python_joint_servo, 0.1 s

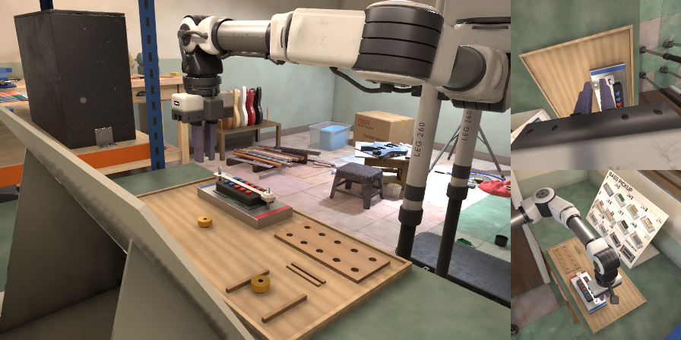R joints -8 100 88 98 80 90 1, 634 -344 97, 1 -1 -100, -100 2 -1, 15. Torso joints 646. Camera 1039 274 316, -62 -71 -32, -76 65 1
arm.servo_j([-0.146, 1.745, 1.536, 1.707, 1.399, 1.576, 0.025])
arm.gripper.move(0.015)
torso.move(0.646)

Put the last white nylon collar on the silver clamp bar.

arm.servo_j([-0.184, 1.742, 1.533, 1.804, 1.392, 1.565, -0.035])
arm.gripper.move(0.000)
